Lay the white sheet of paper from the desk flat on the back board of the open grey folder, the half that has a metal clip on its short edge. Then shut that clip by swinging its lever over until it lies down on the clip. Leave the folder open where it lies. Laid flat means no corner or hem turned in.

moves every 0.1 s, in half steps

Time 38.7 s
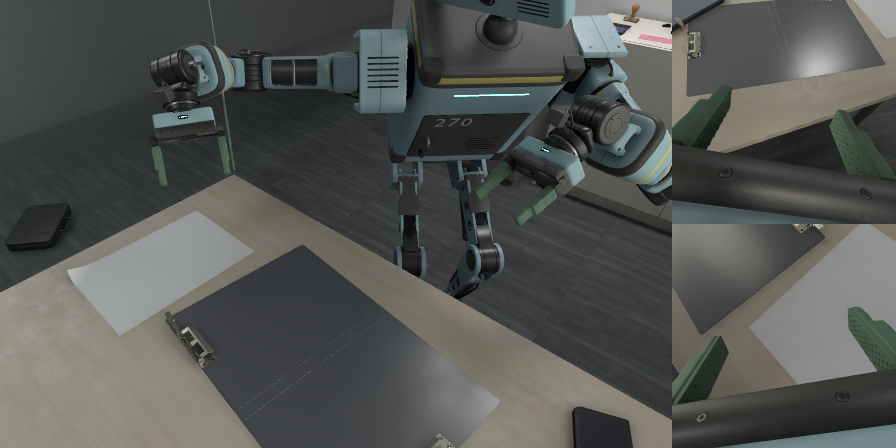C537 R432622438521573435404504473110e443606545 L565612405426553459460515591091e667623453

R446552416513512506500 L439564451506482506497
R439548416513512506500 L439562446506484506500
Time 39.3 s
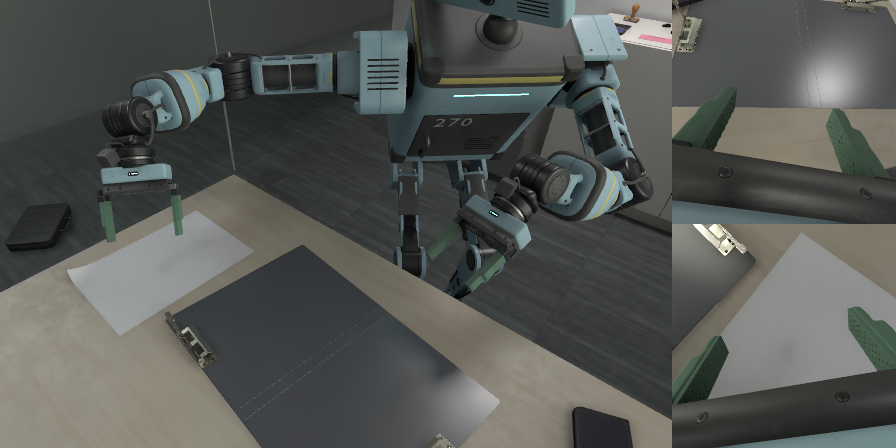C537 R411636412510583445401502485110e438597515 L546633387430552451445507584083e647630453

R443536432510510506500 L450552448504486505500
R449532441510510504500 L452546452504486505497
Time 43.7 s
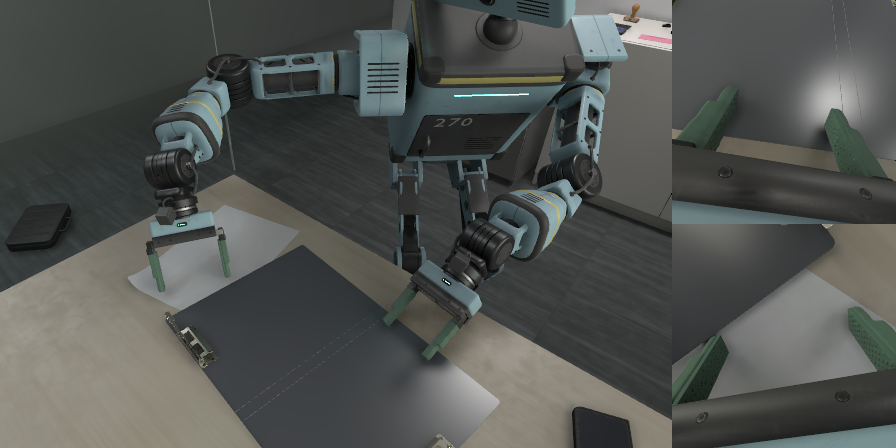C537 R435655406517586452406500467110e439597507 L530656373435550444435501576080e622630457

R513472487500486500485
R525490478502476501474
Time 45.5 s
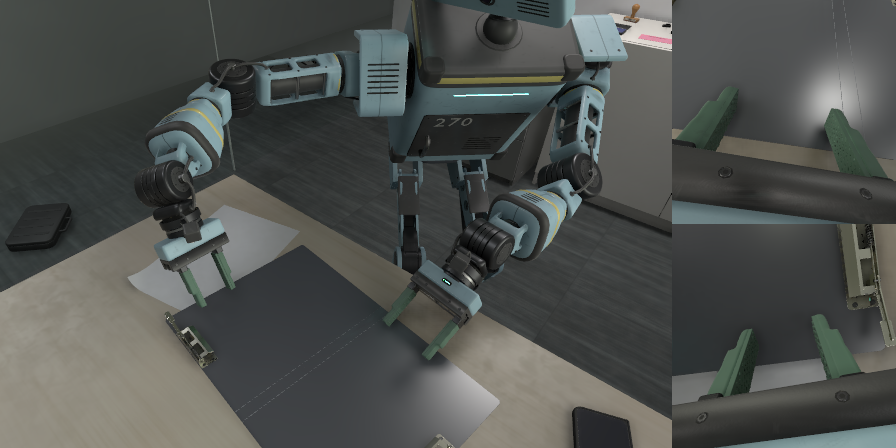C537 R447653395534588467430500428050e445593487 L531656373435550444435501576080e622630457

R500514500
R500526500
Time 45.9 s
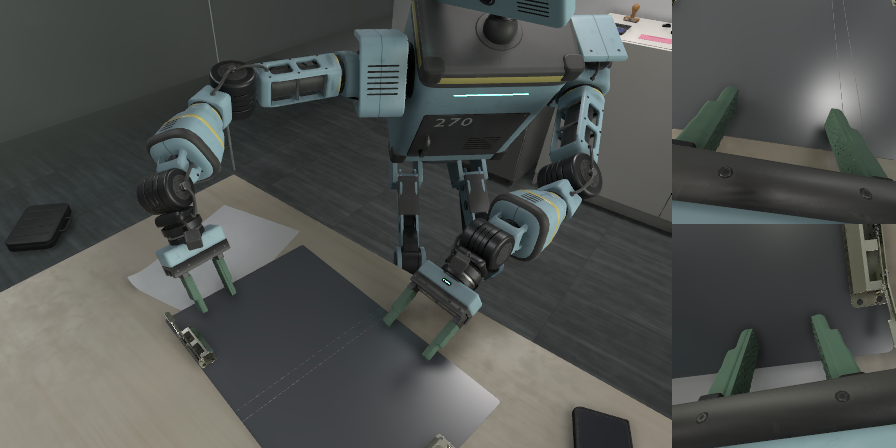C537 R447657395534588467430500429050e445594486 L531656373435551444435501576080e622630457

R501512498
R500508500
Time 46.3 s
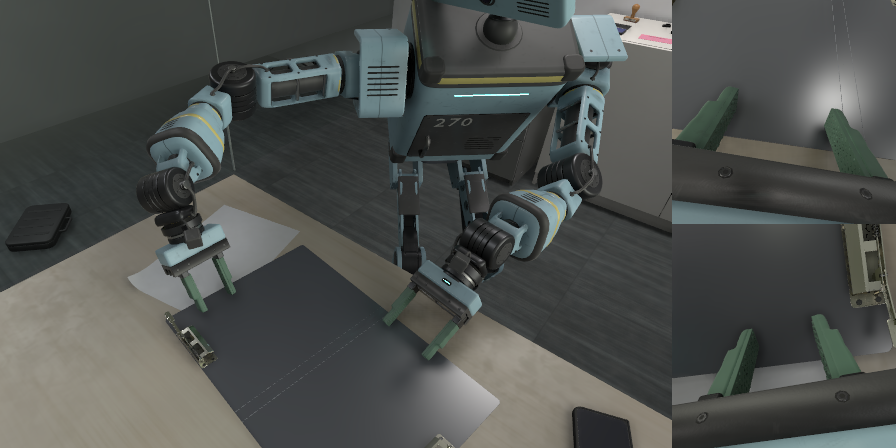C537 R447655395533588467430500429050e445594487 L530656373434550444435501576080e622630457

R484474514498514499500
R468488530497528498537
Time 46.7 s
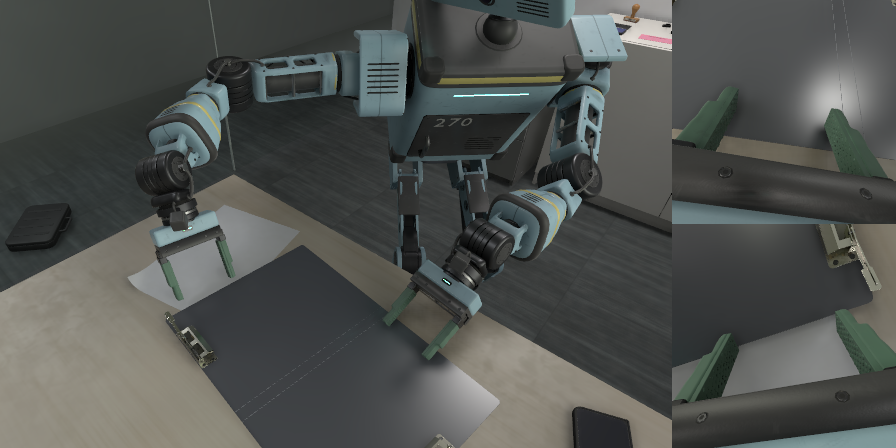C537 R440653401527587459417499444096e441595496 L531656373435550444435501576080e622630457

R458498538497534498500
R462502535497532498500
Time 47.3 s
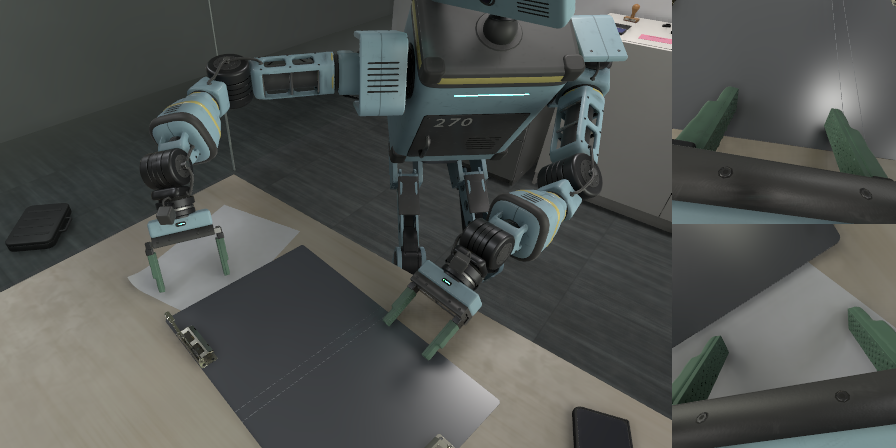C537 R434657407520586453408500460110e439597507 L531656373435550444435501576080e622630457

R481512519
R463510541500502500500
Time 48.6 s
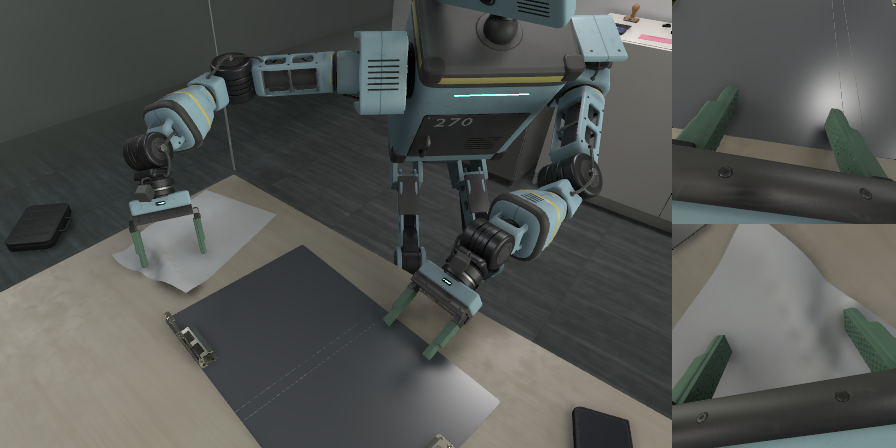C537 R420657423520585452407500462103e438600519 L531656373435550444435501576080e622630457

R515510483502500501503
R531510468
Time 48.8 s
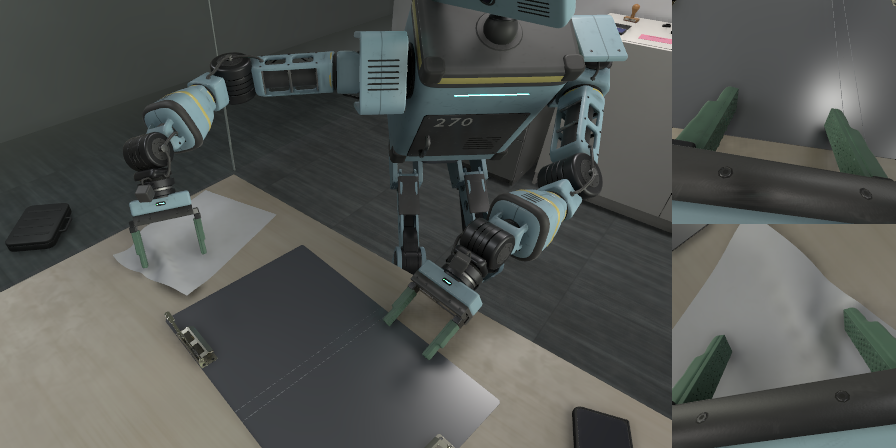C537 R421657422520585452407500462105e438600519 L531656373435550444435501576080e622630457

R542510458
R541510460502498501497
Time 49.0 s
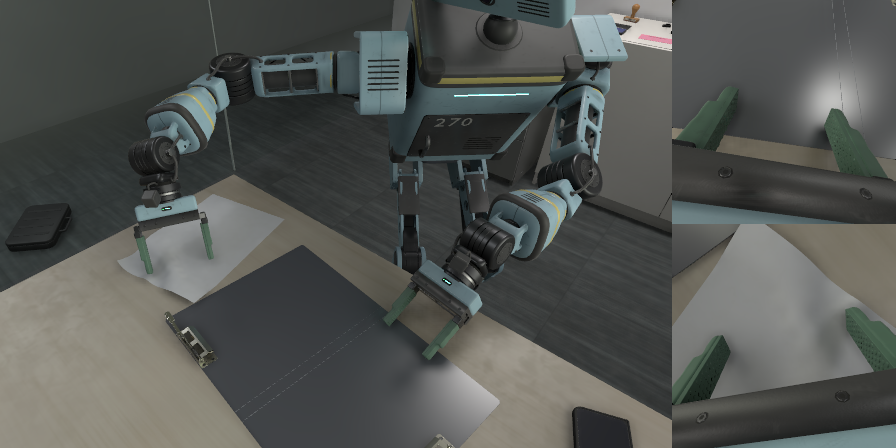C537 R425657417520585452407500462106e438599516 L531656373435550444435501576080e622630457

R525510475
R511510490502500501500
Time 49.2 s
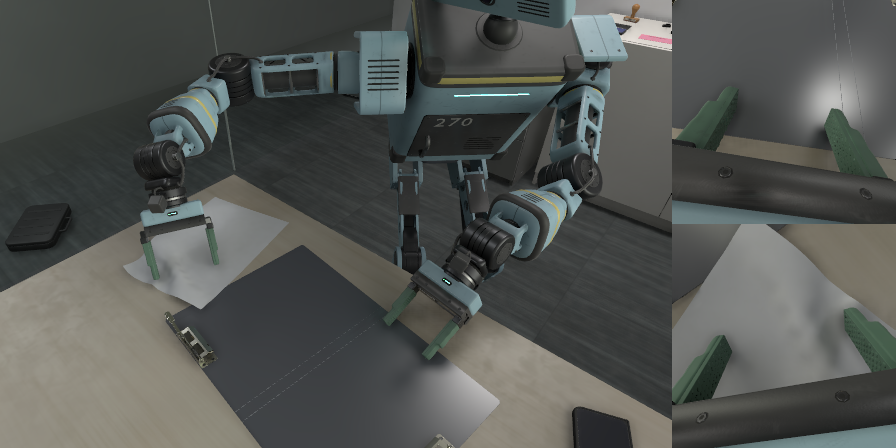C537 R428657414520585452408500462103e438599514 L531656373435550444435501576080e622630457

hold
R501510498
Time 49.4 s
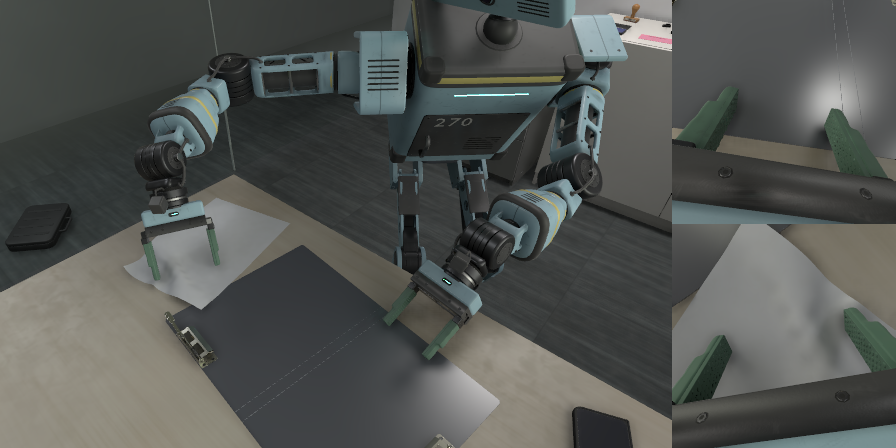C537 R428657414520585452407500462103e438599514 L531656373435550444435501576080e622630457

hold
R500510500502500501503
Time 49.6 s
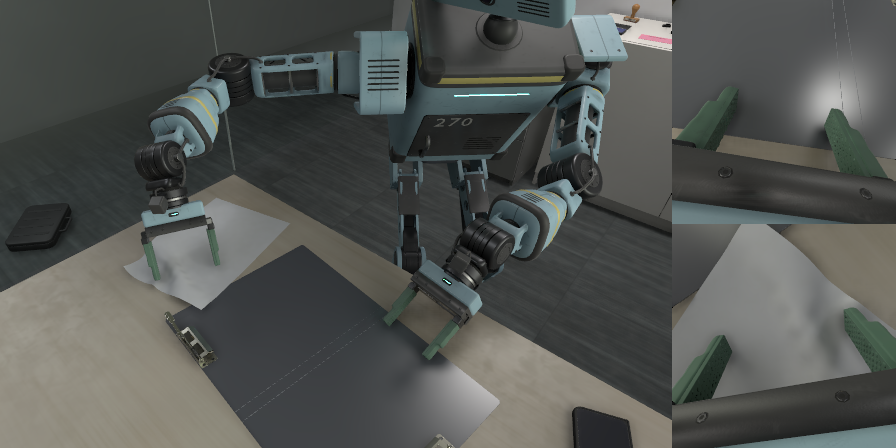C537 R428657414520585452407500462103e438599514 L531656373435550444435501576080e622630457

hold
R498510499502500501497
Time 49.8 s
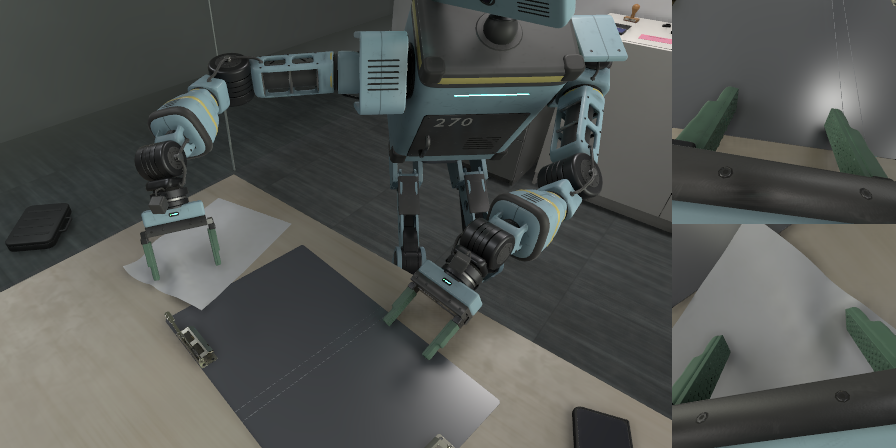C537 R429657414520586452407500462106e438599514 L531656373435550444435501576080e622630457

hold
hold
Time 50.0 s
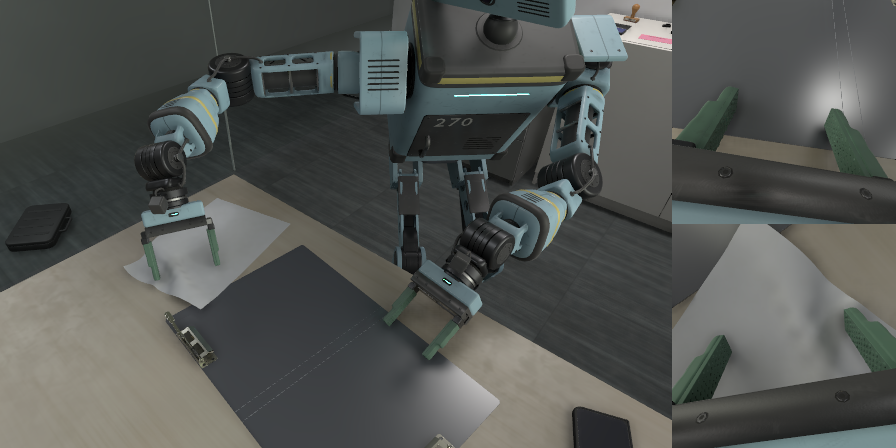C537 R428657414519586452407500462103e438599513 L531656373435550444435501576080e622630457

hold
R502510497500498500506
R514510485
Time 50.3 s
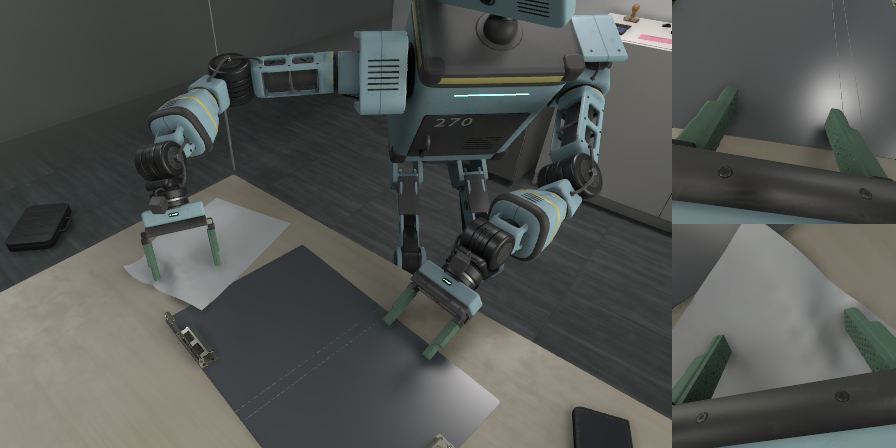C537 R429657414520585452408500462109e438599513 L531656373435550444435501576080e622630457

R528510470
R535510463502500501500
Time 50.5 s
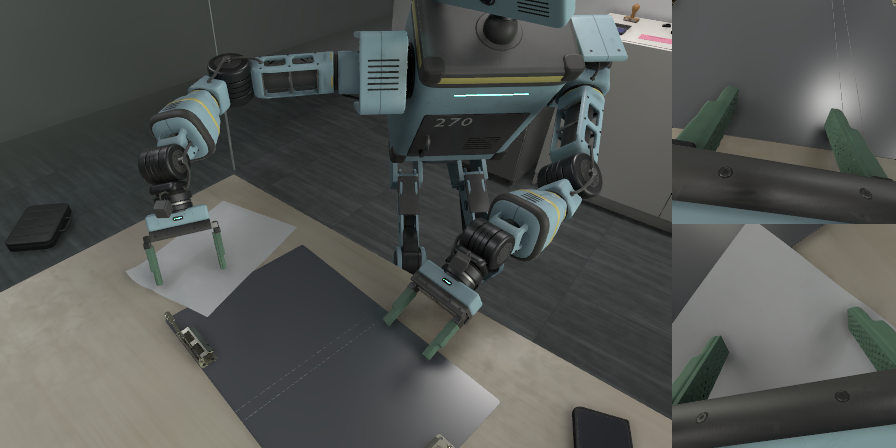C537 R432657410520585452408500462109e439598511 L531656373435550444435501576080e622630457

R531508465
R520488479
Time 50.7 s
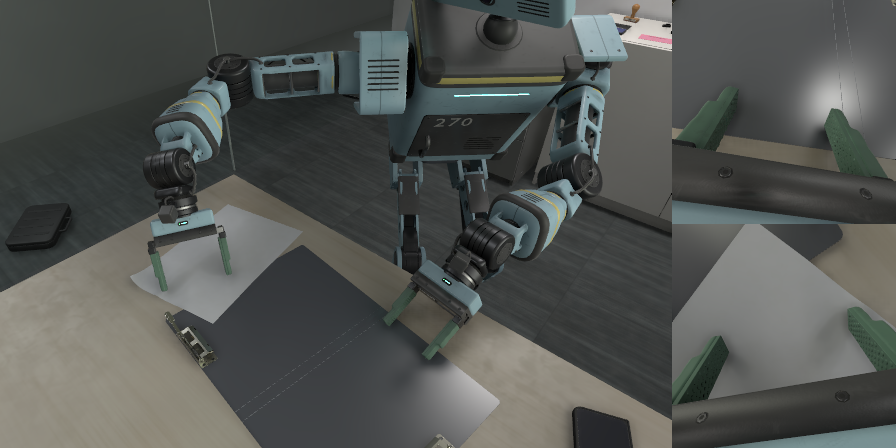C537 R435657407520586452407500462109e439597508 L531656373435550444435501576080e622630457

R509470489502498501490
R517472480502484501490
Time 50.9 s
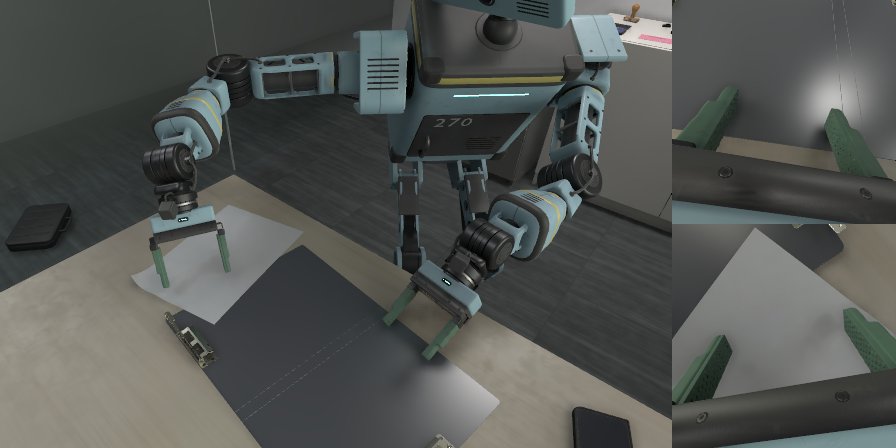C537 R436653406520586453408500460099e439597508 L531656373435550444435501576080e622630457

R531490468503470502467
R537500459503464502500
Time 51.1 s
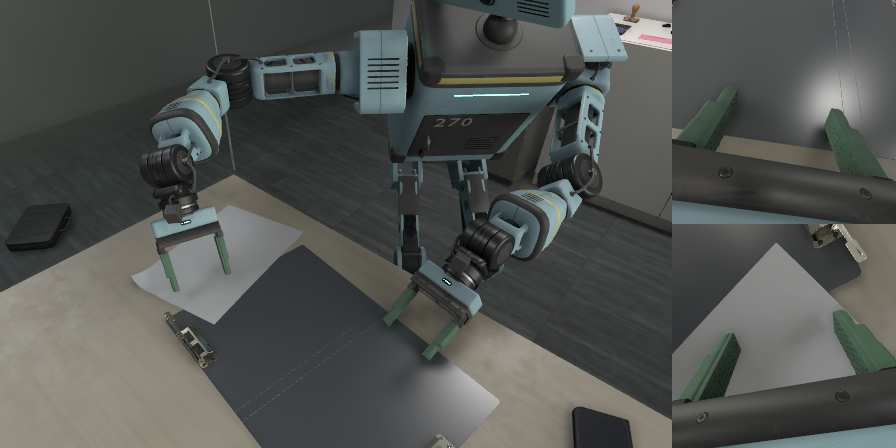C537 R440653402525587457414500449078e440595502 L531656373435550444435501576080e622630457

R536502461503464502465e518492436
R535502463505464503500e521498435 Le500506500
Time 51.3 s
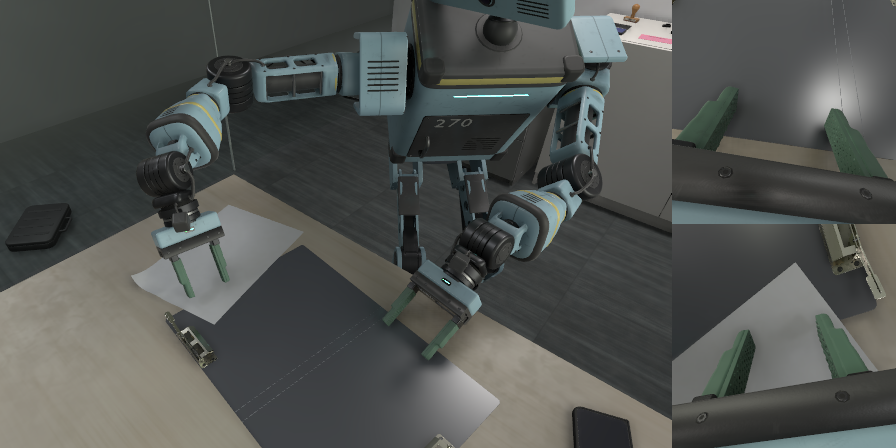C537 R444653398530588462422500438051e442594495 L530656373434550444435501576080e622630457

R533502466505468503500
R522500476502480501500
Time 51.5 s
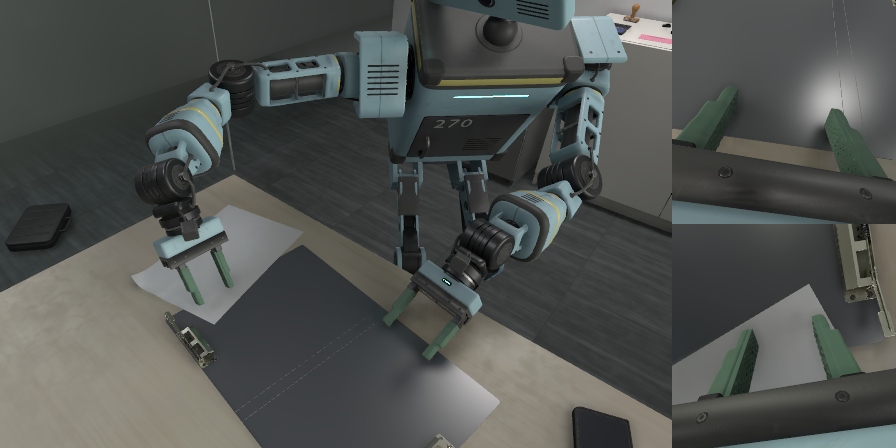C537 R447653395533588467429500429050e444594489 L531656373434550444435501576080e622630457

hold
hold
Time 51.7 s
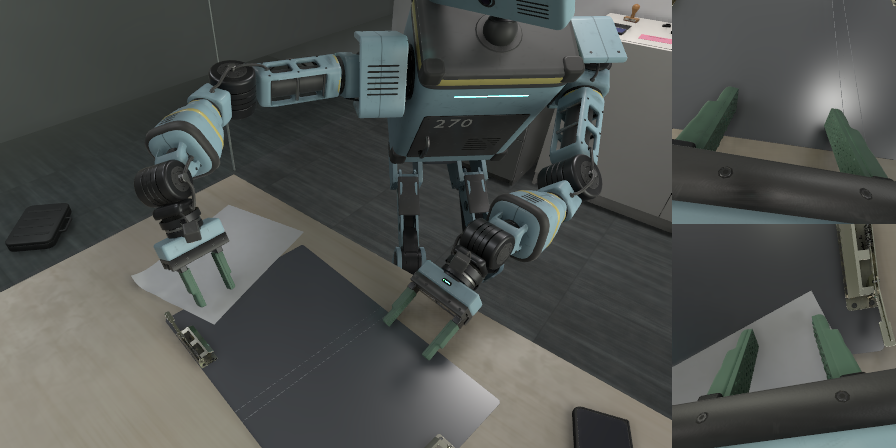C537 R447652394533588467430500429050e445594487 L531656373435550444435501576080e622630457

hold
R500522504
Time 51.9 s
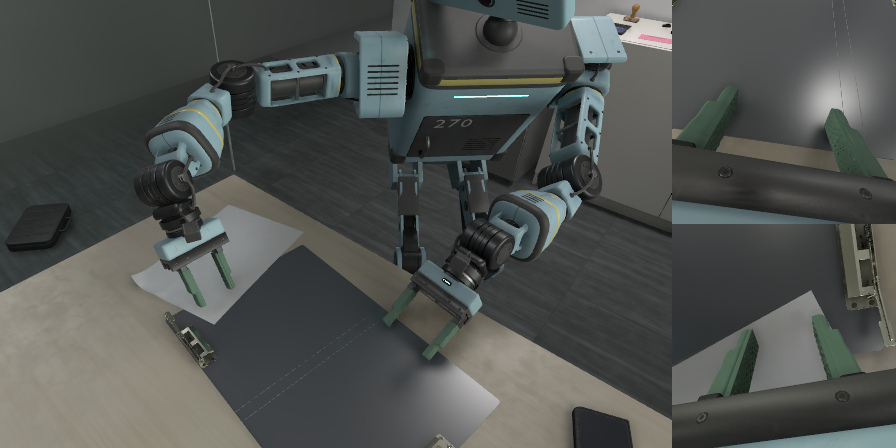C537 R447653394533588467430500429050e445594487 L531656373435550444435501576080e622630457

R499540509
R502532504500502500500
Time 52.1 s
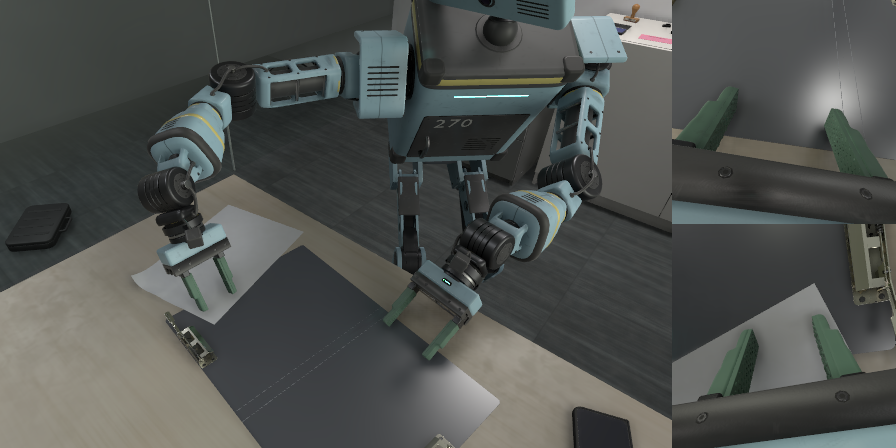C537 R447656395533588466430499429050e445595488 L531656373435551444435501576080e622630457

R511514490500504500500
R530514469503514499497
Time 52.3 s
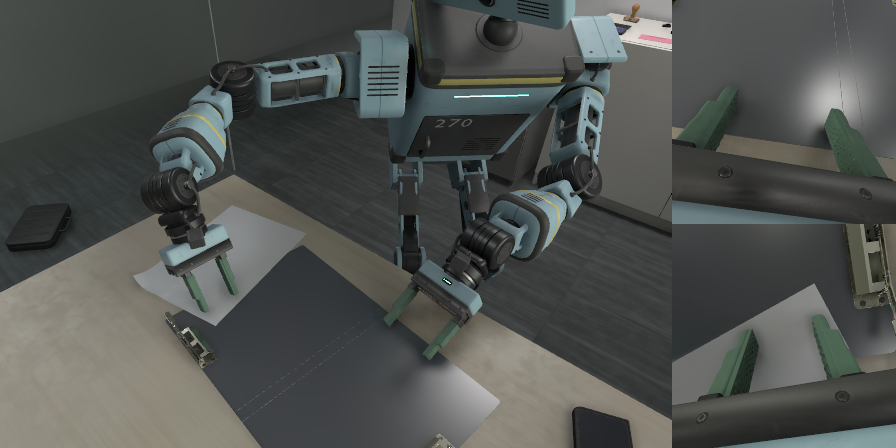C537 R449656394533588465428499431050e445595487 L531656373435551444435501576080e622630457

R551514447503522499496
R559514438502526501500
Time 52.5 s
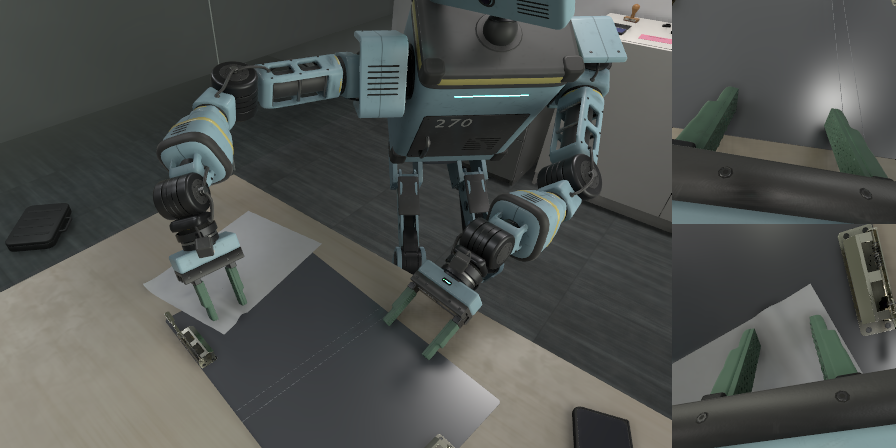C537 R455656388529588462422499438047e446594484 L531656373435551444435501576080e622630457

R560514436502528501503
R558514435503528499500e531500446
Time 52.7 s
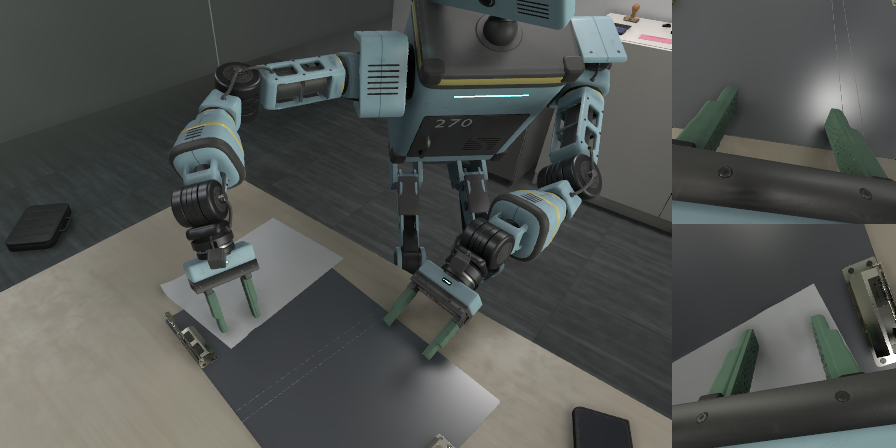C537 R461656381525588460416499446050e449593479 L531656373435551444435501576080e622630457

R554516435503526499500
R551516432503518499500
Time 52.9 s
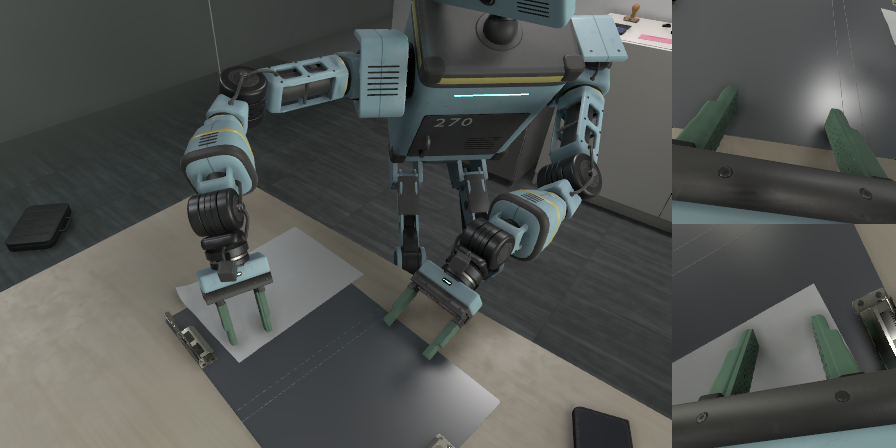C537 R466656374522588458411500454050e452593474 L531656373435551444435501576080e622630457

R542516434503510499500
R527516437
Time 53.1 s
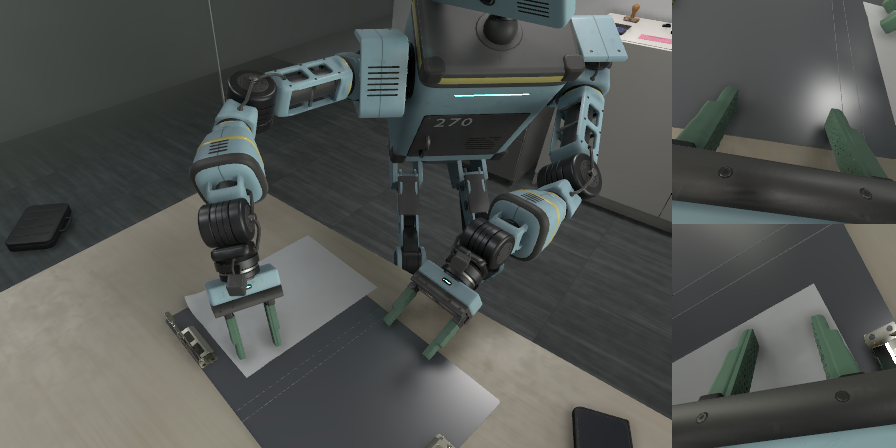C537 R470656367520588457410499456050e457592467 L531656373435551444435501576080e622630457

R510516445503502499500
R495518459
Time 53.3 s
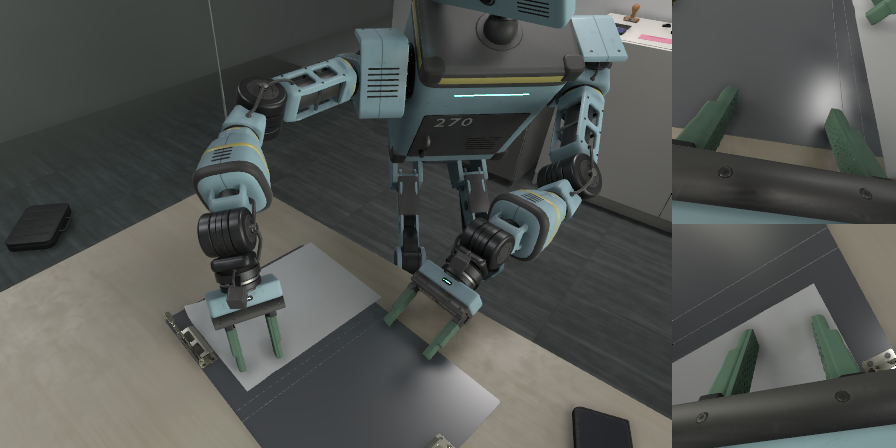C537 R471656361520588457410499457049e462593461 L531656373435551444435501576080e622630457

R487518471
R488518485
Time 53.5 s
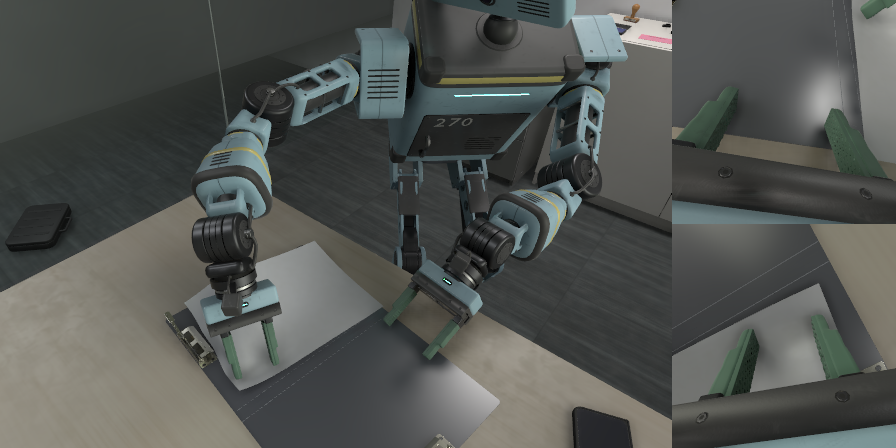C537 R469656359520588457410499457049e466594458 L531656373435551444435501576080e622630457

R494518494
hold
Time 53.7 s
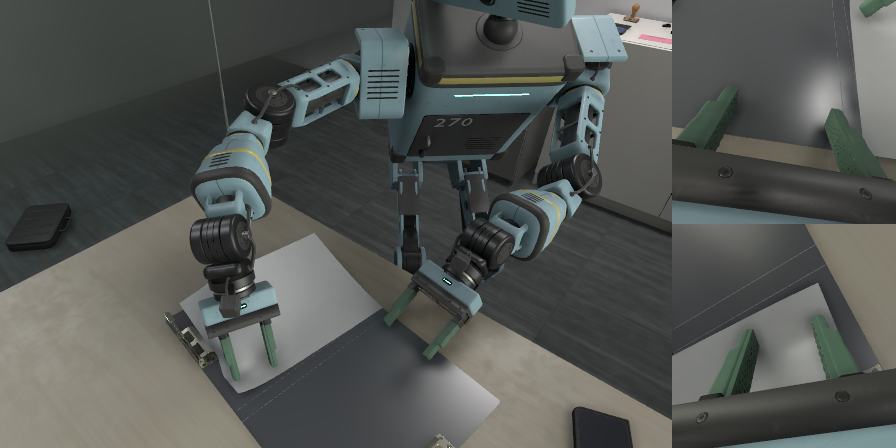C537 R469656358520588457410499457049e467595457 L531656373435551444435501576080e622630457

hold
hold
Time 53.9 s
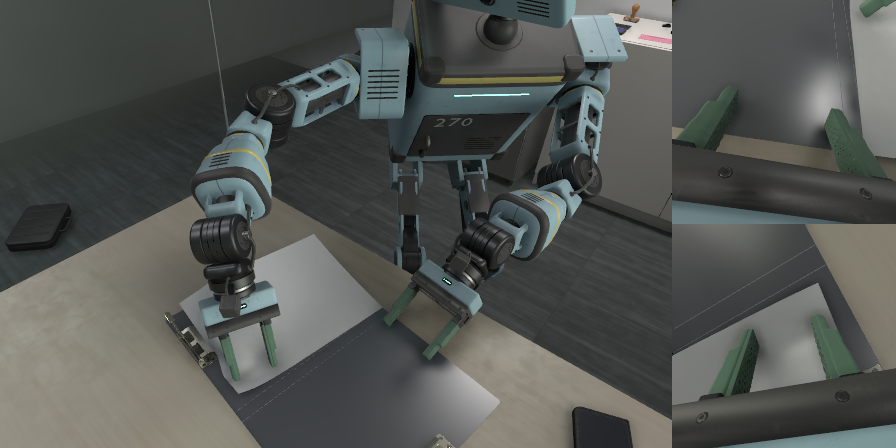C537 R469656358520588457410499457049e467595457 L531656373435551444435501576080e622630457

hold
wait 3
R499518502
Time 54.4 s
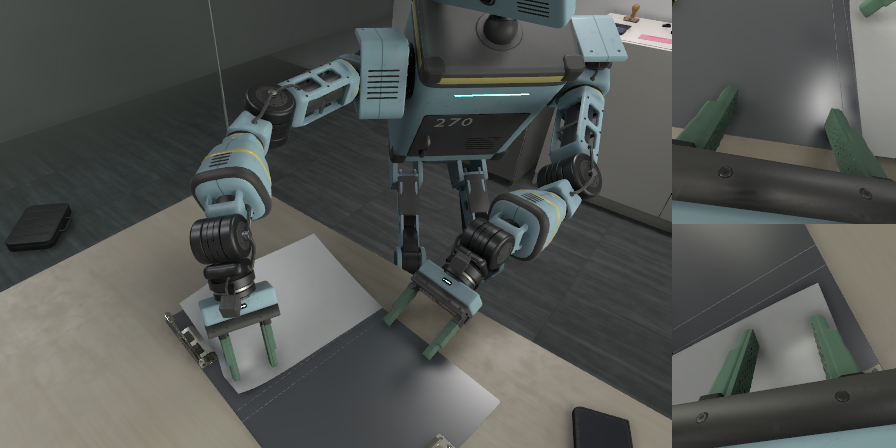C537 R469656358520588457410499457049e467595457 L531656373435551444435501576080e622630457

R506514509
R516512517
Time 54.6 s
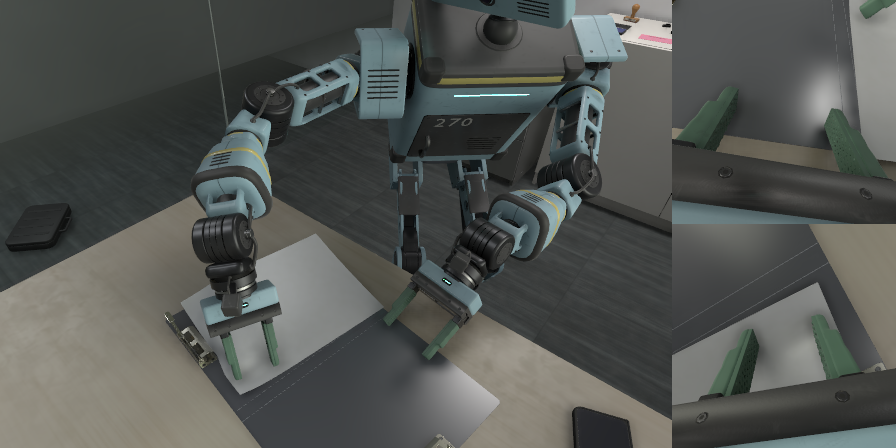C537 R470656359520588457410499457050e466594458 L531656373435550444435501576080e622630457

R522512521
R522510521
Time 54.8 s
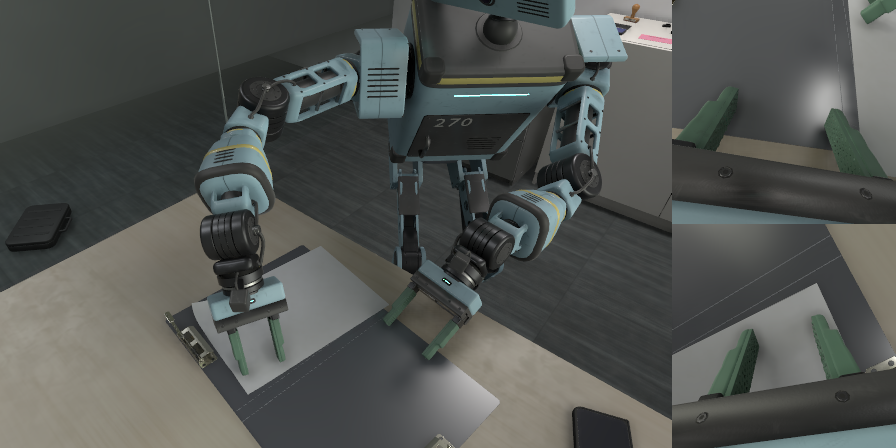C537 R473656362520588457410499457050e464593460 L531656373435551444435501576080e622630457

R515510514
hold
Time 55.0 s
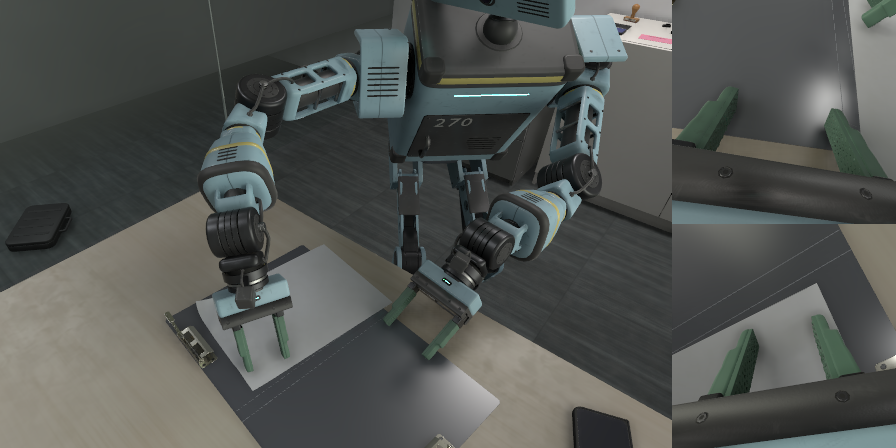C537 R474656363520588457410499457050e462592461 L531656373435551444435501576080e622630457

hold
hold
R495510516503488499500
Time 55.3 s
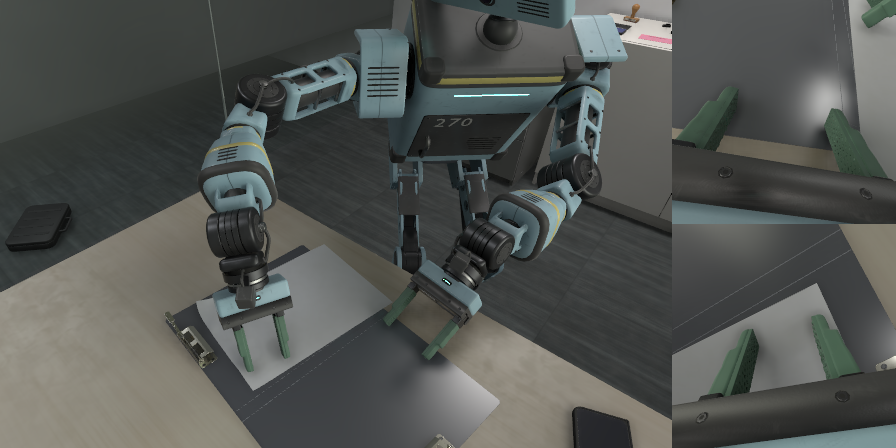C537 R474656363520588457410499457050e462592461 L531656373435551444435501576080e622630457

R491510530503476499500
R485510528501476498500
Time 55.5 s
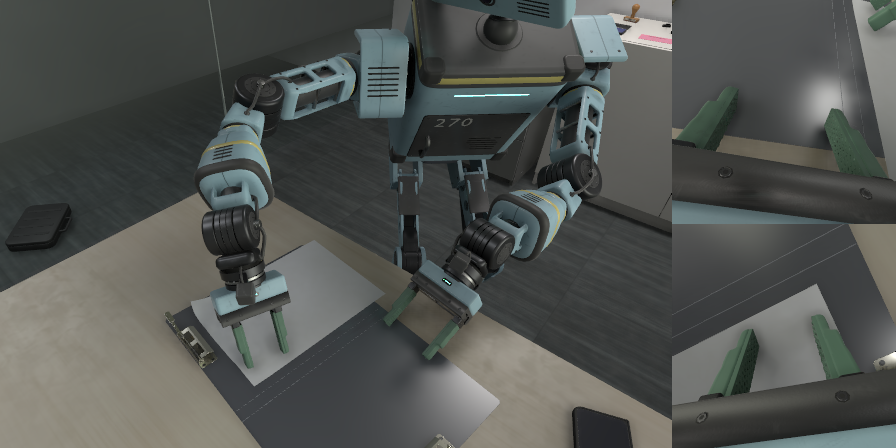C537 R473656366523588459414499449050e461592463 L531656373435551444435501576080e622630457

R485510517501482498500
R486510503503490499500
